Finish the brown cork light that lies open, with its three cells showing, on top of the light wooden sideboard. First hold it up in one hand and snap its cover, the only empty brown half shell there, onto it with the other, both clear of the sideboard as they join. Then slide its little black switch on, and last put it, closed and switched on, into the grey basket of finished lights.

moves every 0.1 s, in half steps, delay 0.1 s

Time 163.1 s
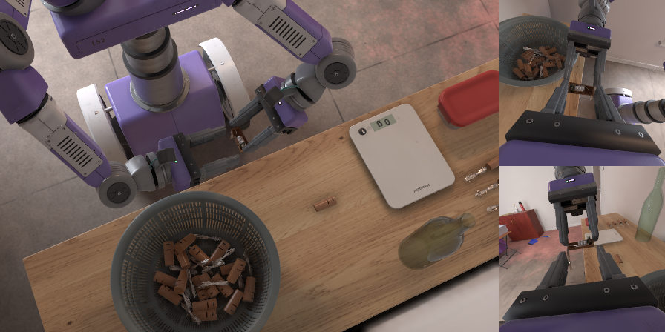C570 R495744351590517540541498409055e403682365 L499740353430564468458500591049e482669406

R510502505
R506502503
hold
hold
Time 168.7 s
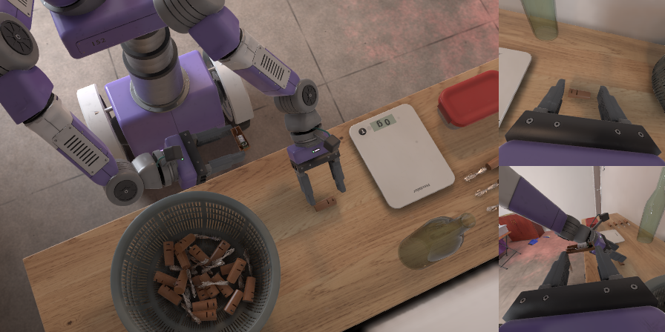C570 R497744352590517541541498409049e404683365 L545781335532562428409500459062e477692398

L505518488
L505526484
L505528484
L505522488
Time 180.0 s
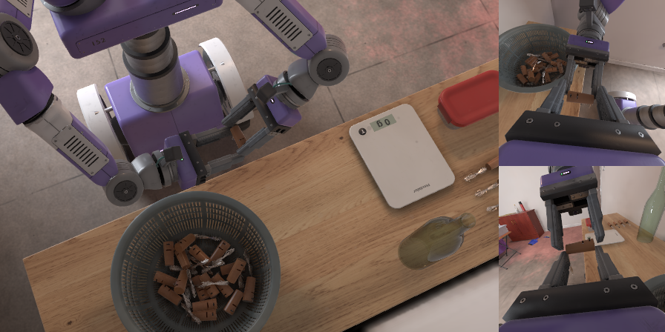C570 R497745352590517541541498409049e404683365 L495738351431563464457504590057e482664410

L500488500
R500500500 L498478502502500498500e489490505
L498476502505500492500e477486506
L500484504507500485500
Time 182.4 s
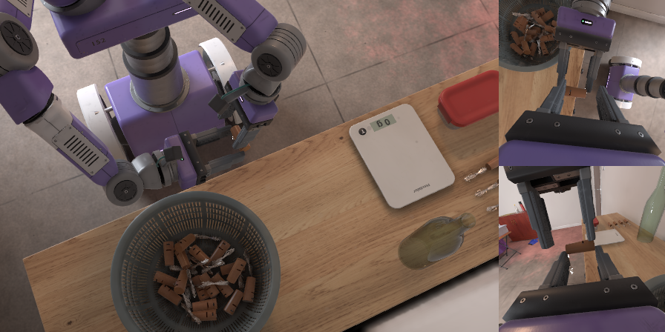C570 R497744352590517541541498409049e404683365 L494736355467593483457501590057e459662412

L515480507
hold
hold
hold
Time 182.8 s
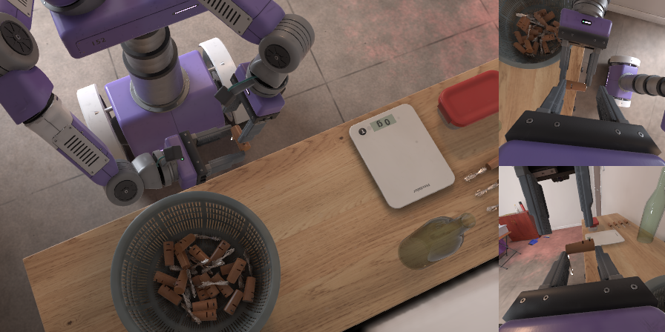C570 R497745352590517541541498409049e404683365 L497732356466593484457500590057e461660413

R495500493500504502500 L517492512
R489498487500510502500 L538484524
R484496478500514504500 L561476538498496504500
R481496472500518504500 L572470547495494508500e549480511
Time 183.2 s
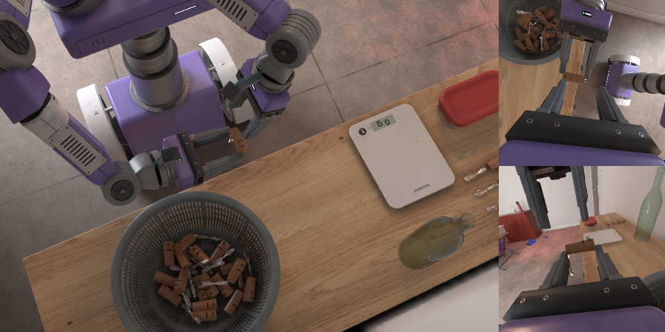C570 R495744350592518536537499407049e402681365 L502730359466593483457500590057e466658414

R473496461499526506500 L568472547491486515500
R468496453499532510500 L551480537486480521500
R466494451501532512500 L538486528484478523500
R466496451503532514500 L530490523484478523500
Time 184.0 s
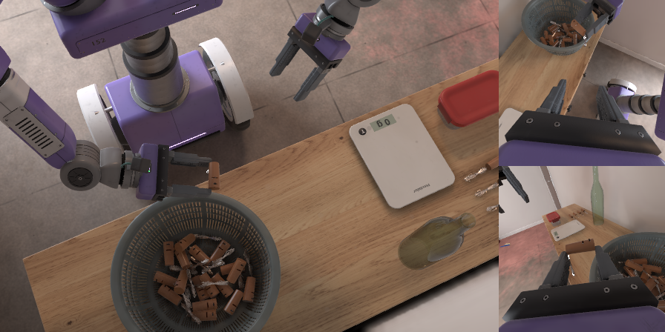C570 R484743332594534499498503400049e392669370 L521723372451575456435501576057e484651421

R476500452506526523500 L513494509491490511500
R476502452506526525500 L509496507493494507500
R478500454506526523500 L506498503498496504500
R476500454506526523500 L502500500500498502500
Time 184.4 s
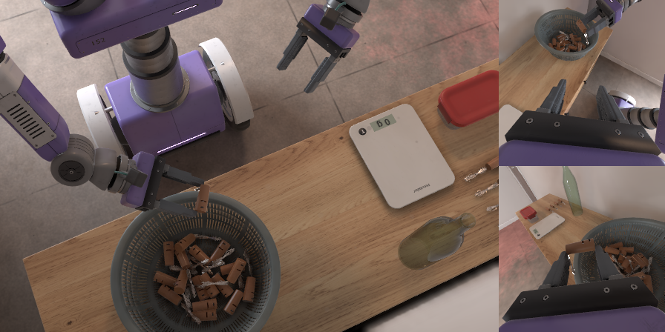C570 R478743320584552481475505403049e395661375 L524722375449567446428500569057e489650423

R476502454506526525500
R478506456506528525500
R482512456506528523500
R484522456506528521500
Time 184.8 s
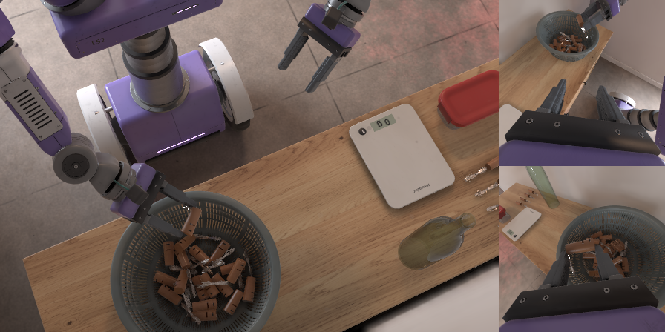C570 R473744311568566468455503411049e403658378 L524722374449567446428500569057e489650423

R490538457506530519500
R498552462506530517500
R511572469507528513500
R521588474505528509500
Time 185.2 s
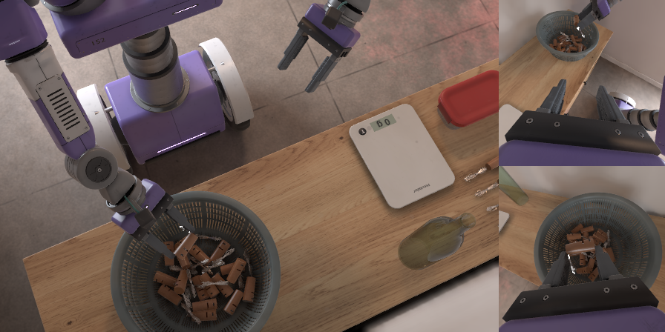C570 R471753302551576459437501422049e418663378 L524722374449567446428500569057e489650423

R522598476503524506500
R520594480502516504500
R515576485502510502500
R509558491
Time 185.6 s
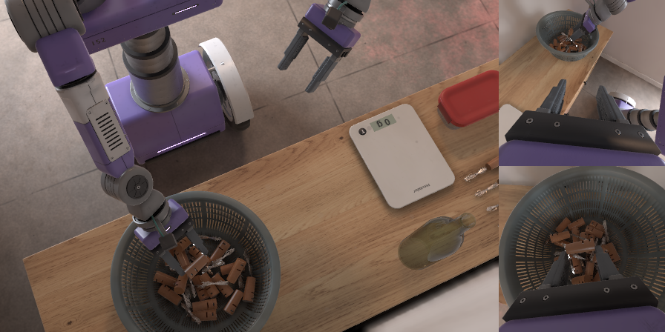C570 R475771297542579455427500432049e426675375 L524722374449567446428500569057e489650423

R507540495
R504528496
R502518496
R502514498
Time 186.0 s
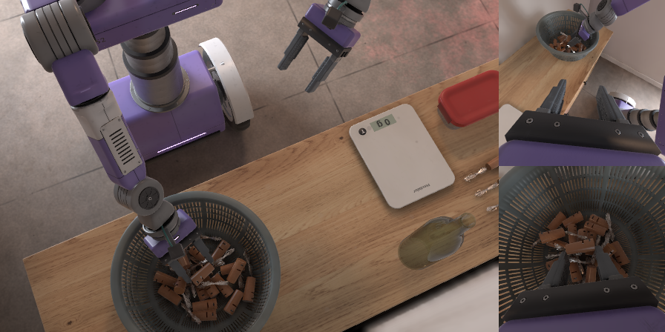C570 R477780296541579454426500433049e428683372 L524722374449567446428500569057e489650423

R502512500
hold
hold
hold
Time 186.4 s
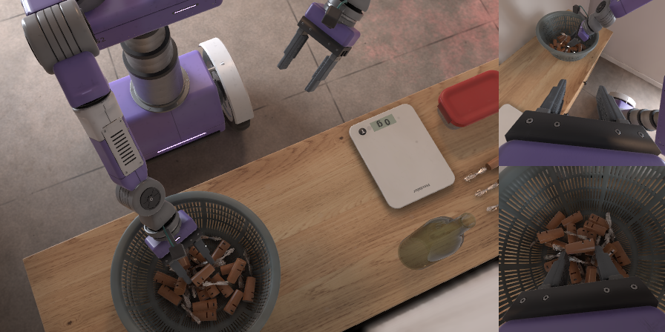C570 R477781296540579453425499434049e429684372 L524722375449567446428500569057e489650423

hold
hold
hold
R500502498500500500500 L500502498
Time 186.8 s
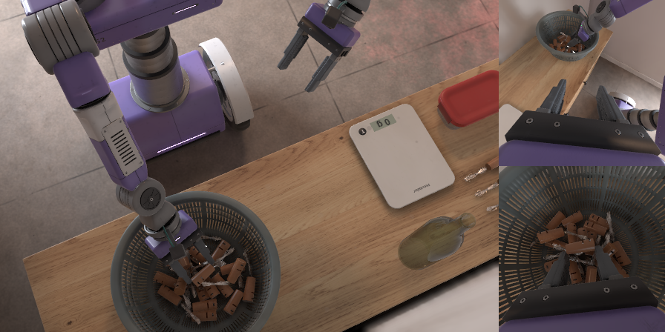C570 R477781296540579453425499433049e428684372 L524722375449567446428500569057e489650423

hold
hold
hold
hold
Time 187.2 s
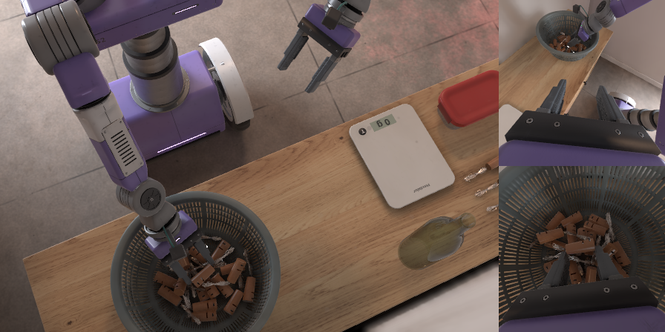C570 R477781295540579453425499434049e428684372 L524722375449567446428500569057e489650423

R500500500
hold
hold
hold
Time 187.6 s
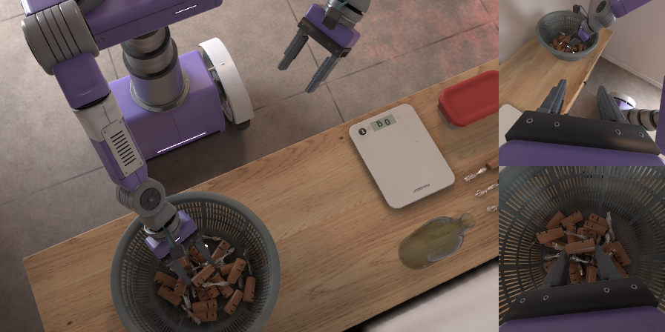C570 R477781295540579453425499433049e428684372 L524722374449567446428500569057e489650423

R500500498500500500510
R500500498500500500509
hold
hold
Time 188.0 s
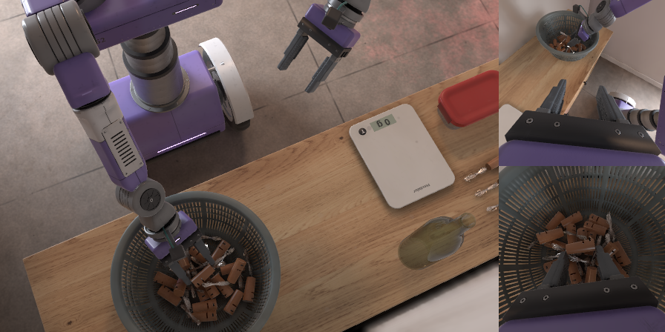C570 R477781295540579453425499433058e429684372 L524722374449567446428500569057e489650423

hold
R497492506
R493480511502500498500
R486460517
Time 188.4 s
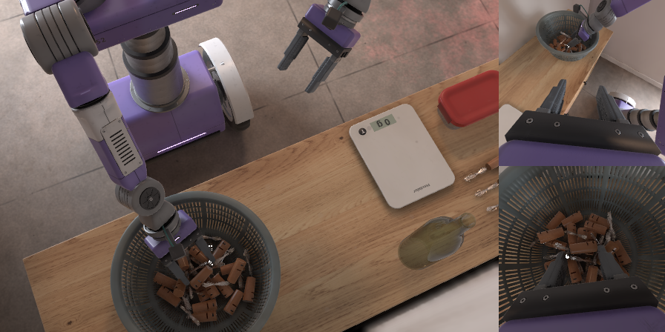C570 R477779296541579454425500434058e427681372 L524722374449567446428500569057e489650423

R478440524
R471424533
R462418543
R455418550
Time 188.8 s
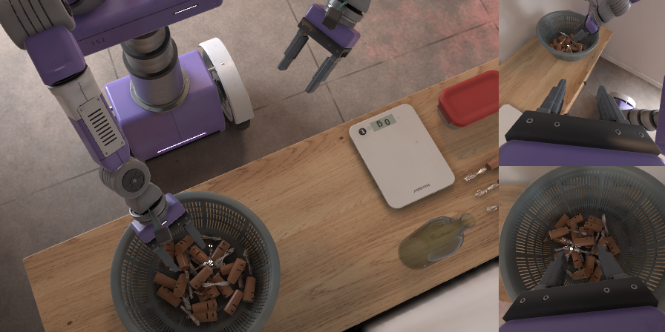C570 R470764303541579454425500433058e419665377 L524722374449567446428500569057e489650423

R451422554
R453432552
R460446542
R471462531
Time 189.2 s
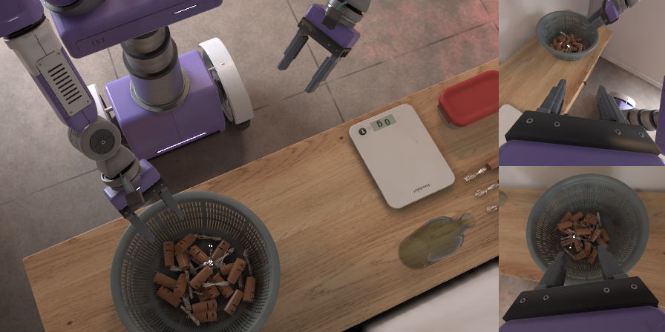C570 R461748314541579454425500434058e409650387 L524722375449567446428500569057e489650423

R480472522
R487484513
R493494505
hold
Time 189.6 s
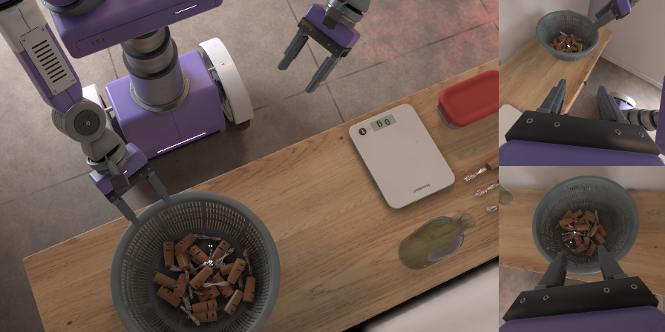C570 R458744317541579454425500433058e407646391 L524722375449567446428500569057e489650423

hold
hold
hold
hold
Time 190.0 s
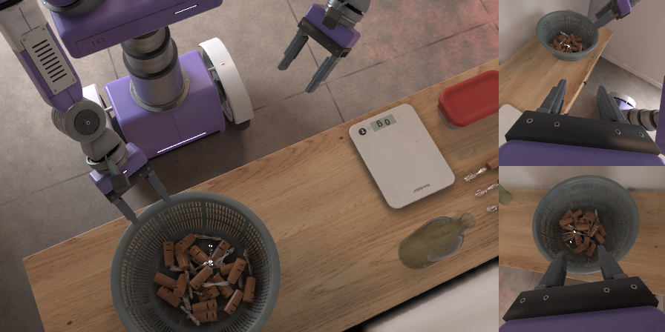C570 R458744317541579454425500433058e408646391 L524722374449567446428500569057e489650423

hold
hold
hold
hold
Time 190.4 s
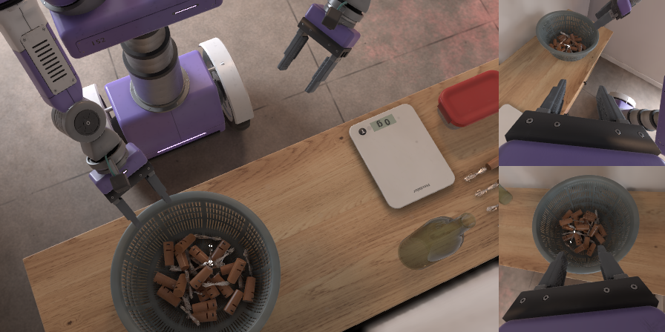C570 R458744317541579454425500433058e408646391 L524722374449567446428500569057e489650423

done
